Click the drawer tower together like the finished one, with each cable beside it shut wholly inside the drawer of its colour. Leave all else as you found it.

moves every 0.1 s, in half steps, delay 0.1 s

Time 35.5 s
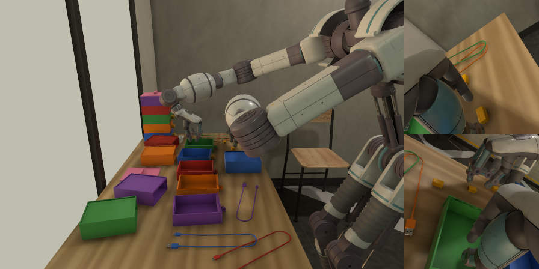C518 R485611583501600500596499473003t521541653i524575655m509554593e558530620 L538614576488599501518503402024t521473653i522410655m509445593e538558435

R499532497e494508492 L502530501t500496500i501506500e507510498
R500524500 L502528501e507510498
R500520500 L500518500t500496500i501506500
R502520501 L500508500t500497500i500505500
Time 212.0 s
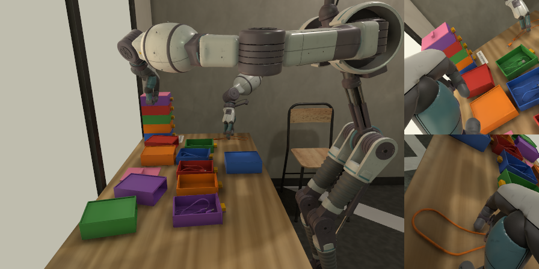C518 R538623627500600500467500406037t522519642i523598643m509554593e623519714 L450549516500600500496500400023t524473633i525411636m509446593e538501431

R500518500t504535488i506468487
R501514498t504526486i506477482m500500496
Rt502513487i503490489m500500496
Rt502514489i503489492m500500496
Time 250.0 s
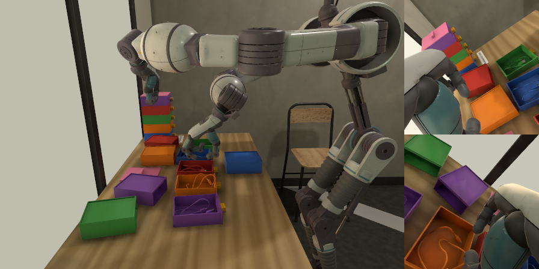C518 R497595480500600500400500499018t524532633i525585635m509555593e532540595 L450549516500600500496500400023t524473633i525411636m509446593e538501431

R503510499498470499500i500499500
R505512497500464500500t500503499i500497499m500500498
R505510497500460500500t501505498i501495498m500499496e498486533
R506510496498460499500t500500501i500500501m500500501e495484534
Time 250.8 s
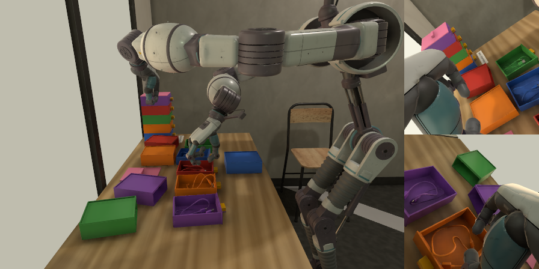C518 R498599478500600500414500449016t524533633i526583635m509555593e531537606 L450549516500600500496500400023t524473633i525411636m509446593e538502431

R505510497498460499500e497484522
R503510499498460499500e496480520
R503510499499460497500e495480515
R505510497499460497500e496484511
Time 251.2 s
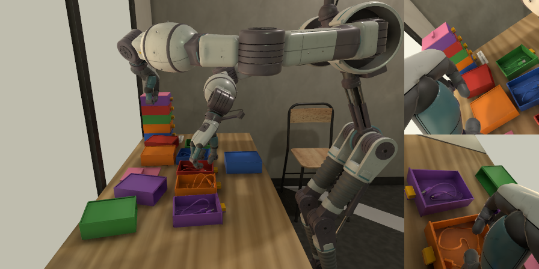C518 R499602478499600500432500427016t524533633i526584635m509555593e531534611 L450549516500600500496500400023t524473633i525411636m509446593e538501431

R504508495499462497500e496482507
R503510497498462499500e495480503
R505510497498460499500
R505510497499460497500
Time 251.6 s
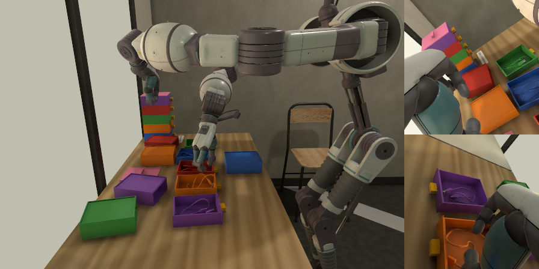C518 R500604477499600500455500411016t524533633i526584635m509555593e530530612 L450549516500600500496500400023t524473633i525411636m509446593e538501431

R505510497499460497500
R503512497501462498500
R504514495500462500500
R506516496498464499500
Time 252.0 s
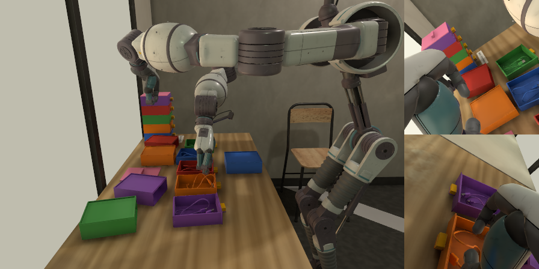C518 R501606476500600500482500402016t524533633i526584635m509555593e529528611 L450549516500600500496500400023t524473633i525411636m509446593e538501431

R504522499499472497500
R502526501501482498500e502516488
R502532501500490500500e502514488
R501532498
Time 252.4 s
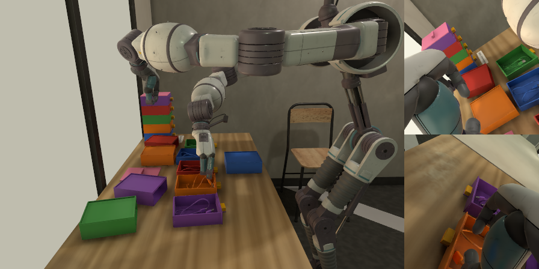C518 R502611476500600500500500400016t524533633i526584635m509555593e530531608 L450549516500600500496500400023t524473633i525411636m509446593e538501431

R501520498500500500500
R500510500
hold
Rt500501500i500499500
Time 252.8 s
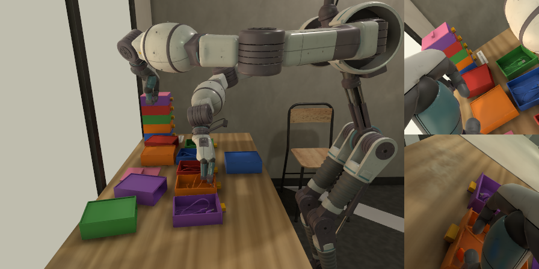C518 R502615476500600500501500400016t524533633i526584635m509555593e530533607 L450549516500600500496500400023t524473633i525411636m509446593e538501431

Rt500505500i500496500
Ri500495500
Ri501495500
Ri501495500
Rt500501500i501495500
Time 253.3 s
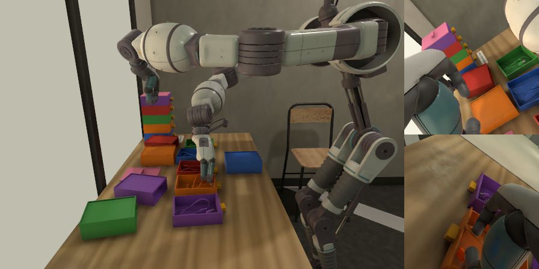C518 R502615476500600500500500400009t524537633i526579635m509555593e530533607 L450549516500600500496500400023t524473633i525411636m509446593e538501431

Rt500502500i500495500
Rt500503500i500495500
Rt499504500i500495500
Rt500504500i501495500
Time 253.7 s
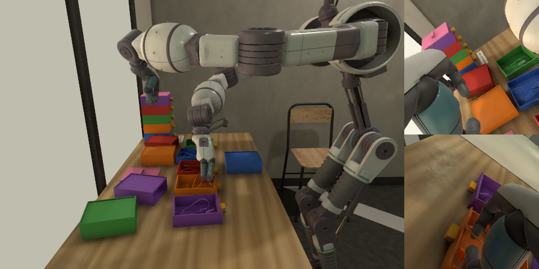C518 R502615476500600500500500400004t524539634i527573635m509555593e530533607 L450549516500600500496500400023t524473633i525411636m509446593e538501431

Rt500504500i501495500
Rt500504500i500496500
Rt500505500i500497500
Rt500505500
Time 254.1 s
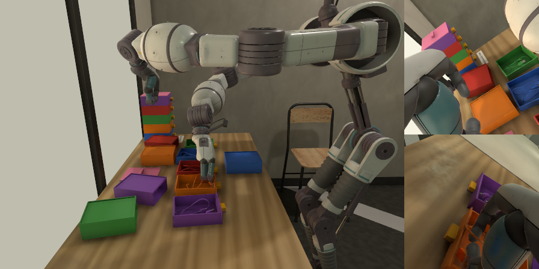C518 R502615476500600500500500400000t524544634i528567635m509555593e530533607 L450549516500600500496500400023t524473633i525411636m509446593e538501431

Rt500505500
Rt500502499
Rt500502499i500497499m500500498
R489502496t500502498m500499496
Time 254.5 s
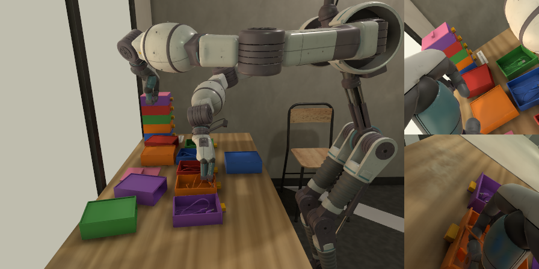C518 R502615476500600500500500400000t524548634i528566636m509555593e530533607 L450549516500600500496500400023t524473633i525411636m509446593e538501431

R475504494
R469512492i501497498m500500496
R470518494t501505498i501495497m500500496
R475524494t501506497i501494497m500500496
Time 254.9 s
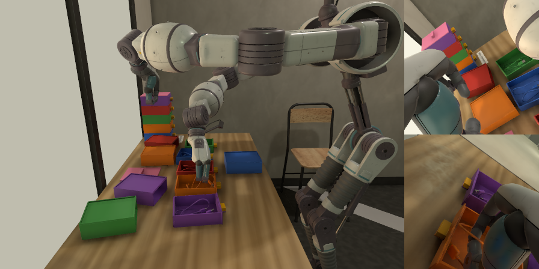C518 R497616475501600500500500400000t524548633i528564635m509554588e531535604 L450549516500600500496500400023t524473633i525411636m509446593e538501431

R475524492m500500496
R475526492m500500496
R477526492m500500496
R485516495m500500496
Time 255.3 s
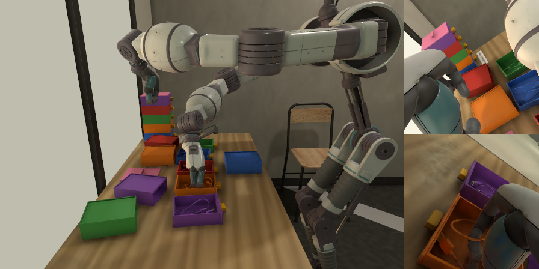C518 R492622473501600500500500400000t524549633i528564635m509554583e532539599 L450549516500600500496500400023t524473633i525411636m509446593e538501431

R494506498m500501497
Rt501506497
R499506502m500501499
hold
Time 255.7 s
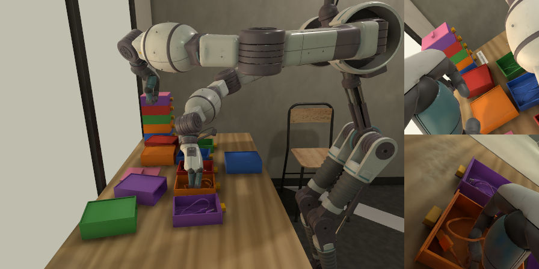C518 R491622472500600499500499400000t524549633i528563635m509555579e532540597 L450549516500600500496500400023t524473633i525411636m509446593e538501431

hold
R499496502e496488501
R499484502
R499482502
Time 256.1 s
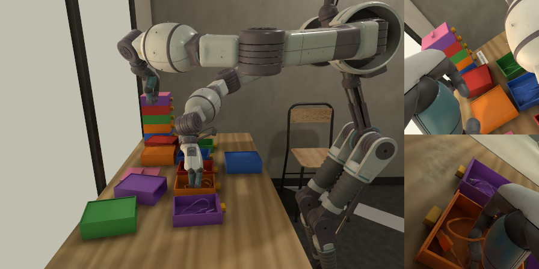C518 R491622473500600500501500400000t524549633i528563635m509556579e532539598 L450549516500600500496500400023t524473633i525411636m509446593e538501431

R500490500
Rt501502498i500499498m500500502
Rt501493500i499510500m500499507
Rt501486500i498518500m499499511
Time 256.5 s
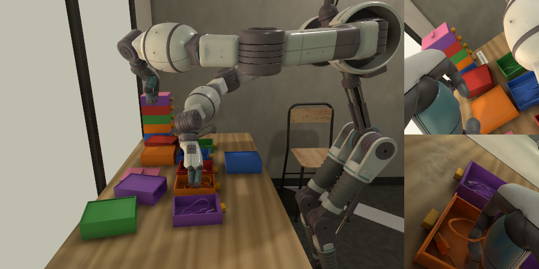C518 R491620473500600500500500400000t524548633i528564635m509555580e532538598 L450549516500600500496500400023t524473633i525411636m509446593e538501431

Rt500485502i498518501m499500507
Rt500490501m500500507
Rt499489502i498511502 L500500500
Rt499488502i498511502
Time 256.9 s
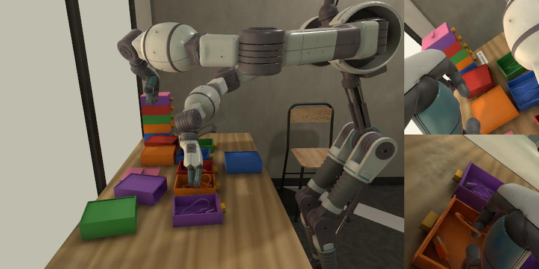C518 R491619472500600499500499400005t525540632i527577633m509554591e531537598 L450549516500600500496500400023t524473633i525411636m509446593e538501431

Rt499487502i498512502
Rt499486503i498513503
Rt499485503i498514504
Rt499484502i497515504
